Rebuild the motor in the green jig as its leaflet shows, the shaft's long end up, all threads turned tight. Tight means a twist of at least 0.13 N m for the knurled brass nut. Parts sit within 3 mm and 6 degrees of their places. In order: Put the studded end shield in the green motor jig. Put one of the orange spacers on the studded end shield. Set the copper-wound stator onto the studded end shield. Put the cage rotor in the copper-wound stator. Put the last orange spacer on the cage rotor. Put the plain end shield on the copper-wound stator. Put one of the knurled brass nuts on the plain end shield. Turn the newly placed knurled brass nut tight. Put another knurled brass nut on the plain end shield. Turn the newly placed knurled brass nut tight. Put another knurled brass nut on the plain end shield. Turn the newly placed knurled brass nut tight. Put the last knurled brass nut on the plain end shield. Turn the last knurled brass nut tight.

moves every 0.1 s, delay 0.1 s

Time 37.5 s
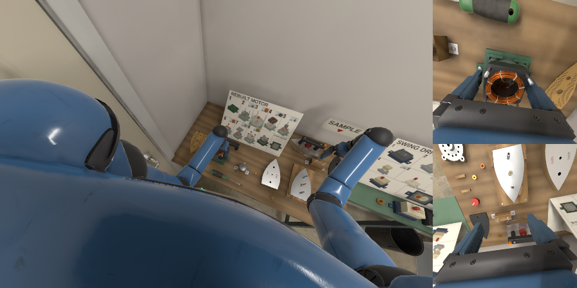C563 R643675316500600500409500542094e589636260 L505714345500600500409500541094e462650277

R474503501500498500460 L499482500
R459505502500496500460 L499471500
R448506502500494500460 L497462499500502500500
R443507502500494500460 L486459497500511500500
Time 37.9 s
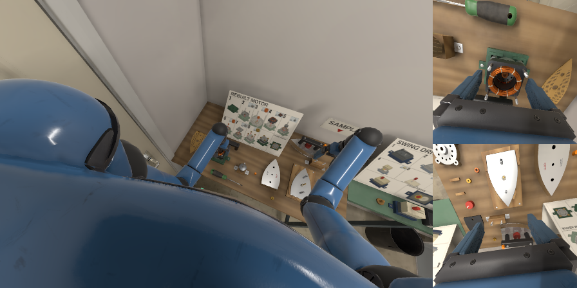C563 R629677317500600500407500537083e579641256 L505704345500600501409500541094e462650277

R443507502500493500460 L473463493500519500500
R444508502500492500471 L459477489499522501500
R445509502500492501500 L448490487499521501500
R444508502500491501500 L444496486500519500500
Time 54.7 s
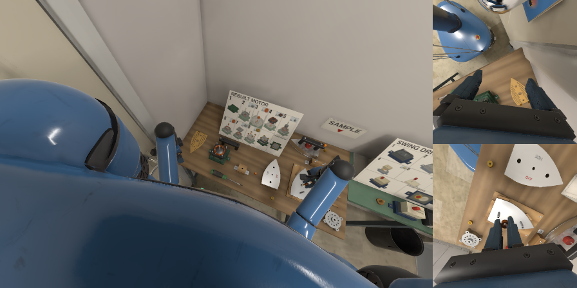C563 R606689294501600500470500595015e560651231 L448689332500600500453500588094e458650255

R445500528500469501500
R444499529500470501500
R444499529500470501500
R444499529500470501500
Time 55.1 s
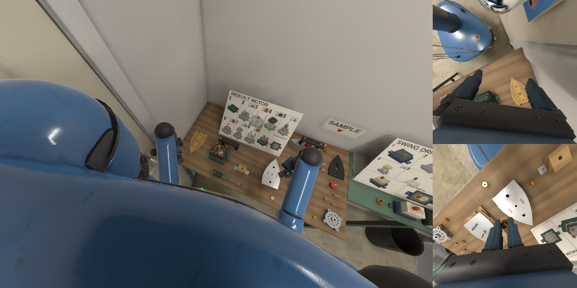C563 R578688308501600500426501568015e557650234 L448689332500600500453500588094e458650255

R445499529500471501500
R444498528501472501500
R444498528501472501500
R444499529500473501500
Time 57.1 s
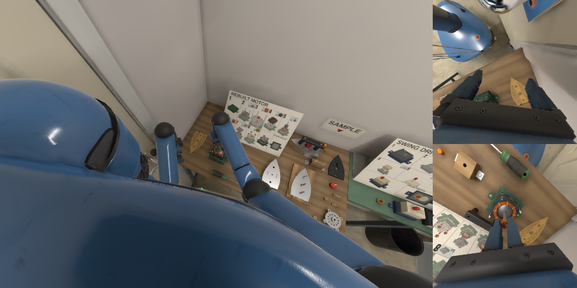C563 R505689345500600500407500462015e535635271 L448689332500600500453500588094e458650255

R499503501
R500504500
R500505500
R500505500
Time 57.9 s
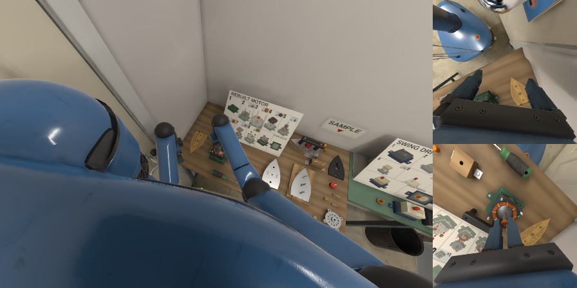C563 R505694346500600500407500462015e535634272 L448689332500600500453500588094e458650255

R500505500
R500505500
R500505500
R500504499
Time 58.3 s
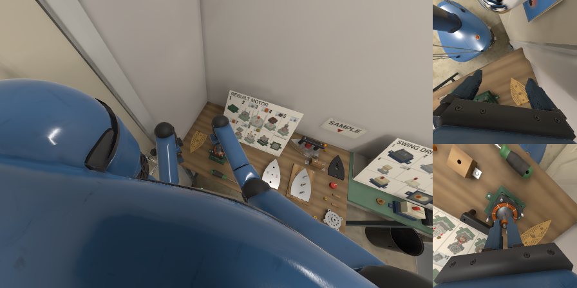C563 R505696346500600500407500462015e535634272 L448689332500600500453500588094e458650255

R500504499
R500505500
R500505500
R500505500
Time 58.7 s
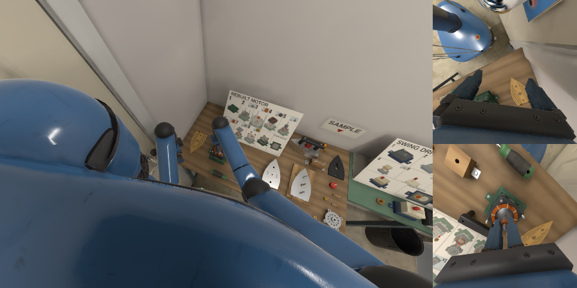C563 R505698346500600500407500462015e535634272 L448689332500600500453500588094e458650255

R500505500
R500505500
R500505500
R500505500
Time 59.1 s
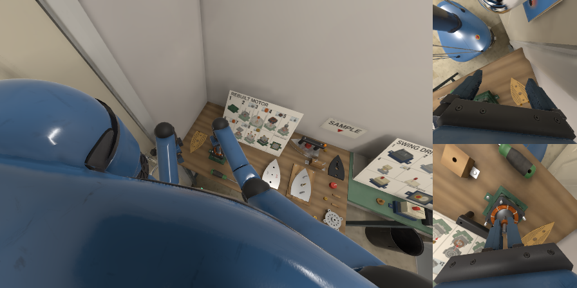C563 R505701346500600500407500462015e535634272 L448689332500600500453500588094e458650255

R500505500
R500505500
R500505500
R500505500
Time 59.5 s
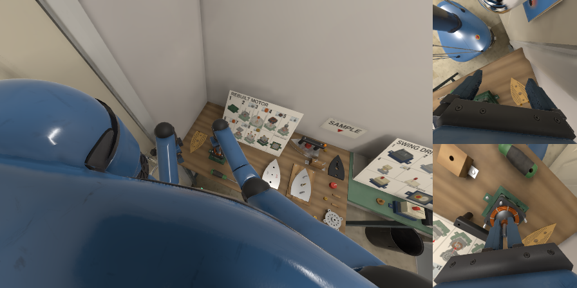C563 R505703346500600500407500462015e535634272 L448689332500600500453500588094e458650255

R500505500
R500505500
R500505500
R500505499
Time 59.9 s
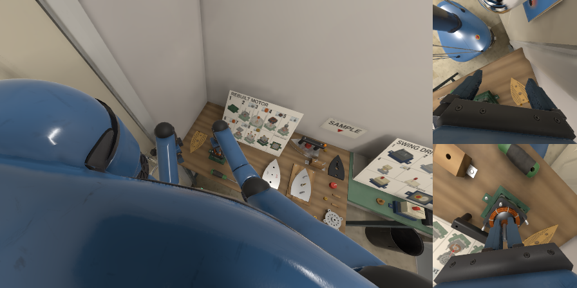C563 R505705346500600500407500462015e534634273 L448689332500600500453500588094e458650255

R500505499
R500505500
hold
hold
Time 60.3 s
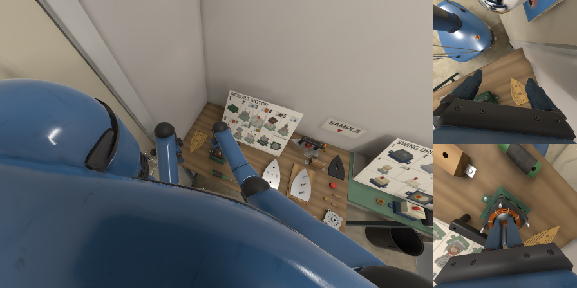C563 R505707346500600500407500462015e534633273 L448689332500600500453500588094e458650255

hold
R500502499500500500510
R500501499500500500503
hold
hold
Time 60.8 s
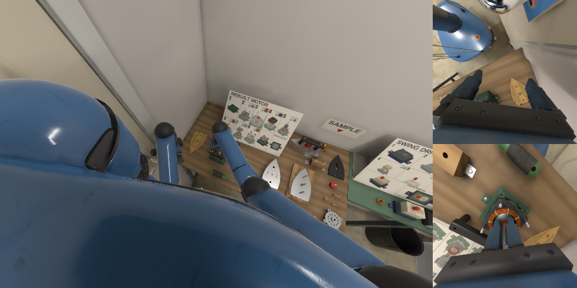C563 R505707346500600500407500463015e534633273 L448689332500600500453500588094e458650255

hold
hold
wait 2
R500490500
R500479500
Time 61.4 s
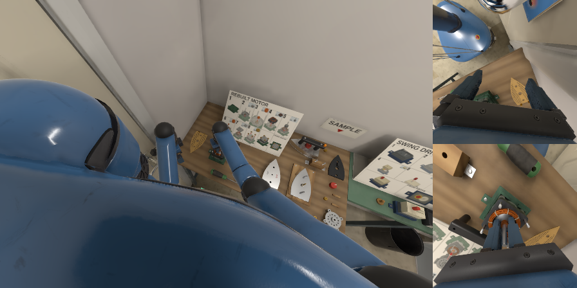C563 R505707346500600500407500462018e534634273 L448689332500600500453500588094e458650255

R500467500
R502460499
R512459493500501500500
R524464484500502500528
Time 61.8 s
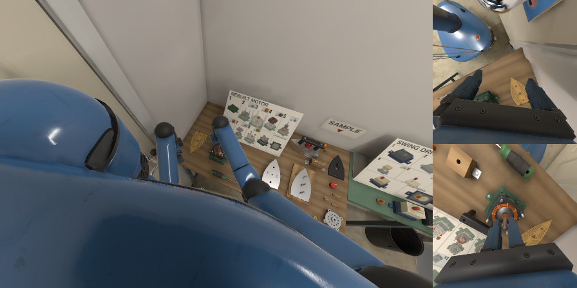C563 R506691345500600501407500463018e536636270 L448689332500600500453500588094e458650255

R538480476500504500500
R548496470499507500500
R552503467499508500500
R552504467499509500500
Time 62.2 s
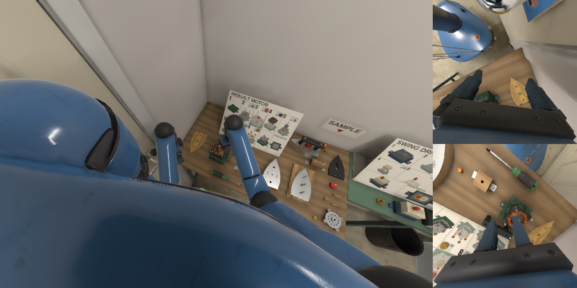C563 R523684334500600501405500470046e546644257 L448689332500600500453500588094e458650255

R551505467499510499500
R551506467500511499500
R552505467500512499500
R552505467499513500500
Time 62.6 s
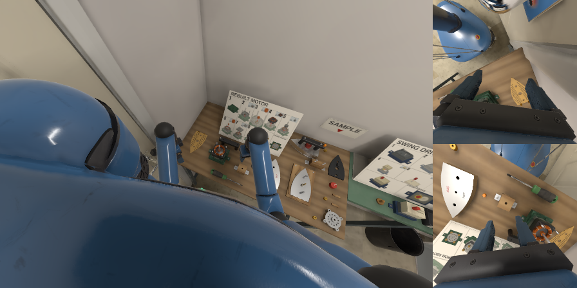C563 R546686320500600501401500485046e553649241 L448689332500600500453500588094e458650255

R552505467499514500500
R552505467500515499500
R552505467500517499500
R552505467499518499500
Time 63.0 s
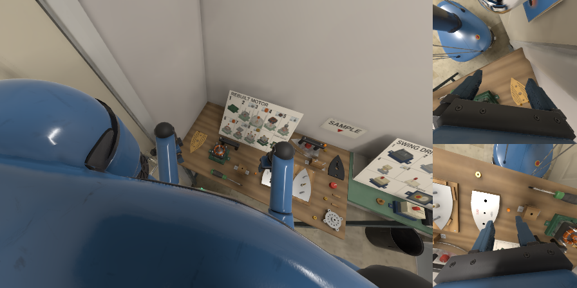C563 R568688305499600501400499507046e555651228 L448689332500600500453500588094e458650255

R552505467499519499500
R552505467500520499500
R552505467500521499500
R552505467499521499500
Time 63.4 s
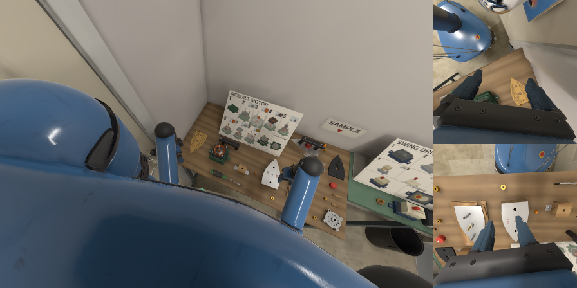C563 R591690291499600501406499535046e554651222 L448689332500600500453500588094e458650255

R552505467499521499500
R552504467500520499500
R552504467500519499500
R552505467499519499500
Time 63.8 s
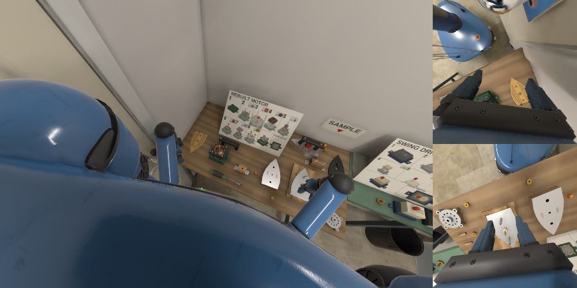C563 R613692276499600501422499562046e556651224 L448689332500600500453500588094e458650255

R553505467499518499500
R552505467499516499500
R551509467499515499500
R549514469499513499500
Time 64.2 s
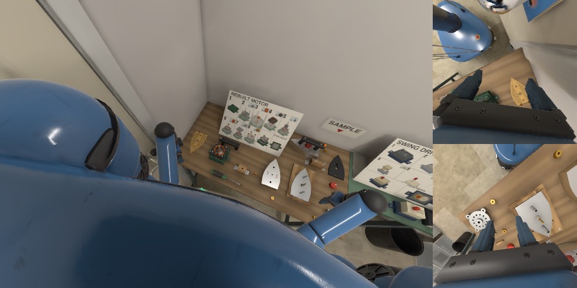C563 R638695260500600501442499582046e567650228 L448689332500600500453500588094e458650255

R540521475500510500500
R528526482500506500500
R515525490499503499500
R506519495
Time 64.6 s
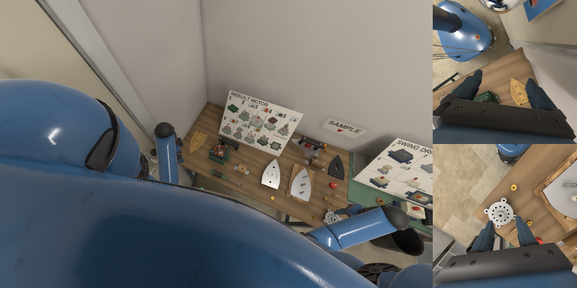C563 R651704253499600501451499587046e575649229 L448689332500600500453500588094e458650255

R502510498
R501503500
hold
hold
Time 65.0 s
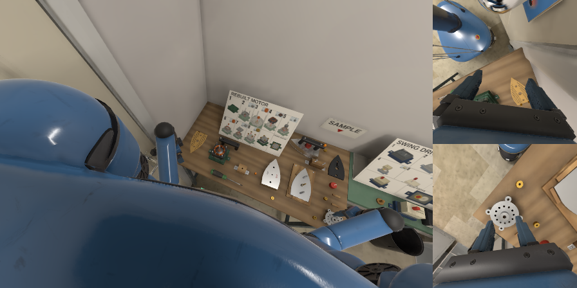C563 R652708252500600500451500587046e575648229 L448689332500600500453500588094e458650255

R500506500
R500512499500501500500
R500516499
R500518500
